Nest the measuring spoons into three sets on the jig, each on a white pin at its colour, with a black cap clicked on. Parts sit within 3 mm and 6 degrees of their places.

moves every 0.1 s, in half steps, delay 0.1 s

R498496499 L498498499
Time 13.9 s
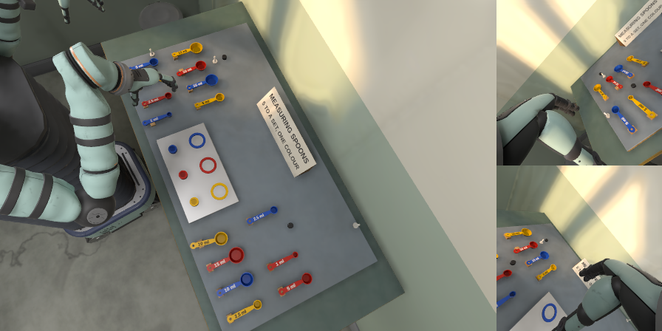C572 R454652339500600500585500552081t513490603i518589604m503590605e427654269 L399659405500600500415500448081t513510603i518411604m503410605e335671377

Le498502512
Le492502529
L497496501e492502535
Le494500523
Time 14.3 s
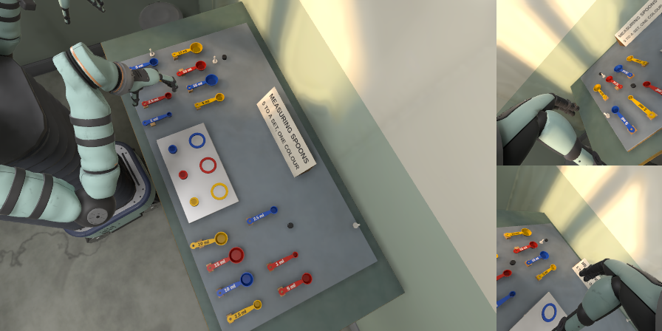C572 R455652339500600500585500552081t513490603i518589604m503590605e427654269 L399659405500600500415500448081t513510603i518411604m503410605e335671380

R496498501
hold
hold
hold
B500498499
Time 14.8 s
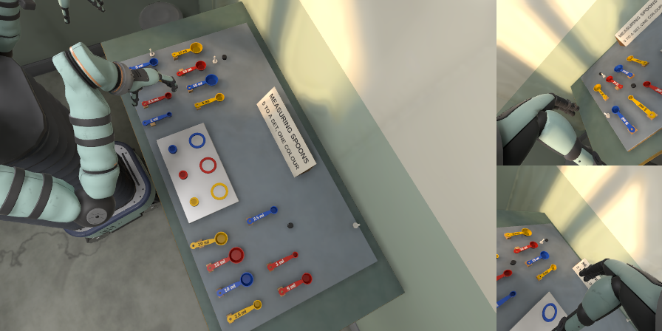C572 R454652339500600500585500552081t513490603i518589604m503590605e427654269 L399659405500600500415500448081t513510603i518411604m503410605e334671383

B501490498
B503479495
B505468493
B506458490
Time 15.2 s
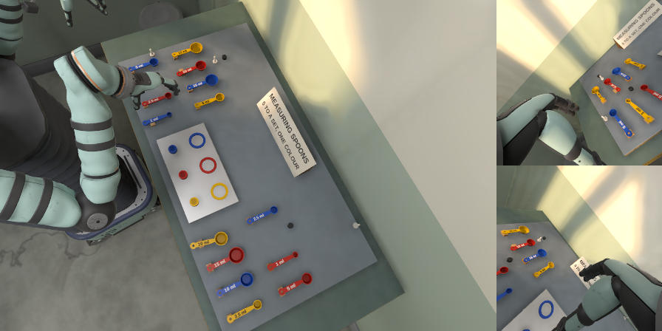C572 R457652334500600499586500551081t513490603i518589604m503590605e429654265 L403659401500600499414500449081t513510603i518411604m503410605e337671379

B507449488
B508442487
B508438486
B508437485
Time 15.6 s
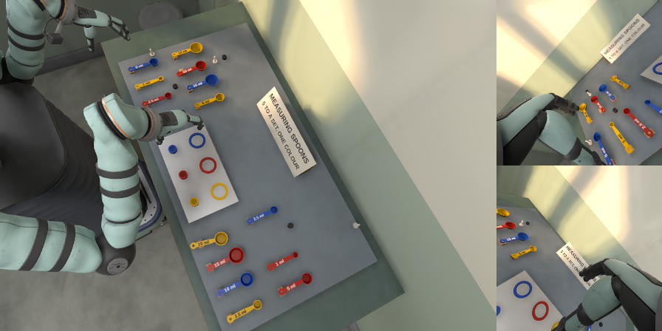C572 R474652310500600500588500548081t513490603i518589604m503590605e441654245 L422659379500600500412500452081t513510603i518411604m503410605e353671362

B509437485
B509440486
B507445487
B506451489
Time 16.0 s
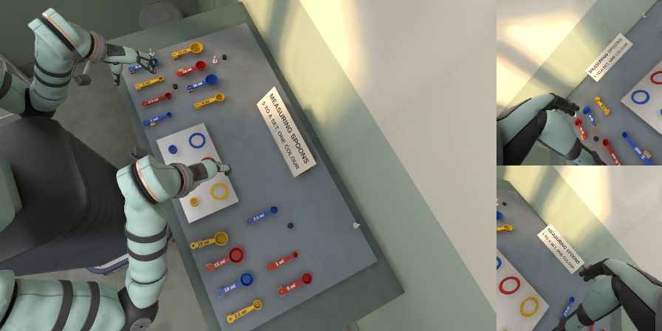C572 R490652282499600500590500544081t513490603i518589604m503590605e455654218 L441659353500600500410500456081t513510603i518411604m503410605e372671339

B506460491
B504470493
B503481496
hold
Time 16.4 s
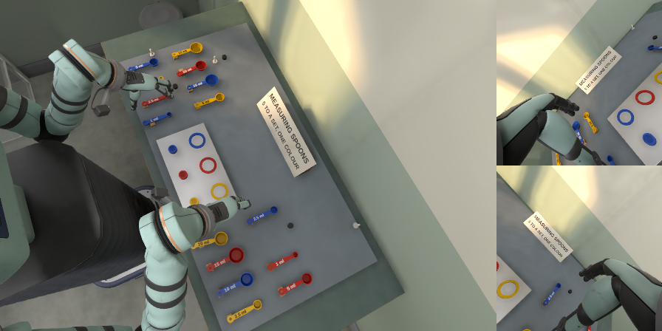C572 R499652266499600500591500542081t513490603i518589604m503590605e463654201 L452659338499600500409500458081t513510603i518411604m503410605e384671324

hold
hold
hold
hold
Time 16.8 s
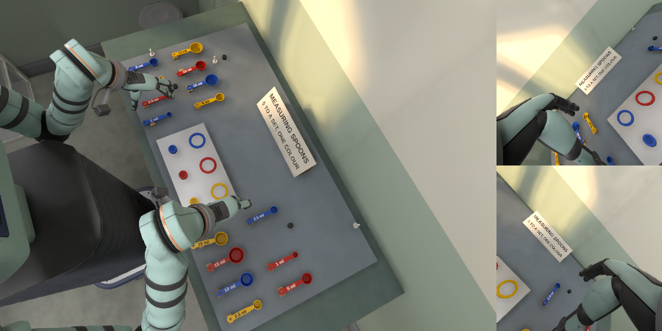C572 R499652266500600500591500542081t513490603i518589604m503590605e464654199 L452659338500600500409500458081t513510603i518411604m503410605e385671323

hold
hold
hold
hold
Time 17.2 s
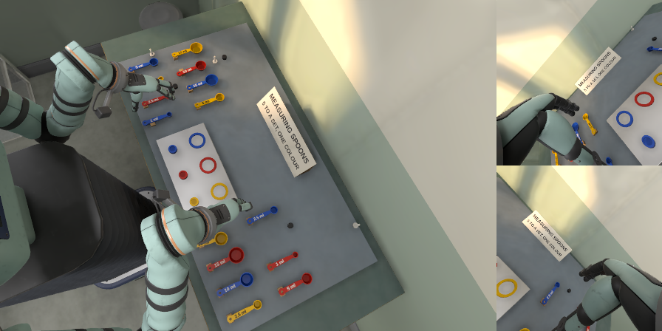C572 R500652265500600500591500541081t513490603i518589604m503590605e464654199 L453659337500600500409500459081t513510603i518411604m503410605e385671322

hold
R499496502
R504496506503502497500e504496499
R510494514506504494500e507494498
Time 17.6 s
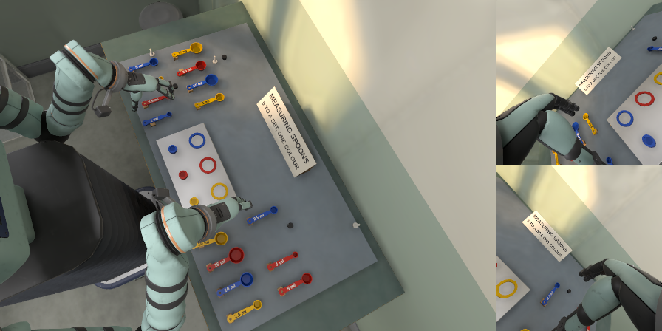C572 R500652266500600500591500541081t513490603i518589604m503590605e464654199 L452659338500600500409500459081t513510603i518411604m503410605e385671323

R518492521508506490500e511490498
R523490530512508485500e514486497
R531486537516508480500e517482495
R538480541518504473500e521478495
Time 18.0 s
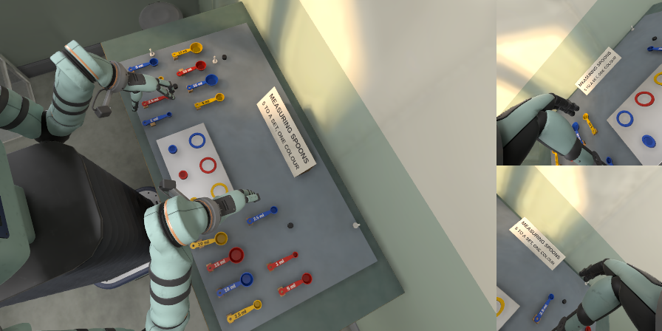C572 R505651271509599508593489536081t513490603i518589604m503590605e467652199 L453659338500600500409500459081t513510603i518411604m503410605e385671323

R545472546519500464500e522476493
R549464554521496459500e524472494
R549454558520490450500e526466492
R542448562519480441500e527464490
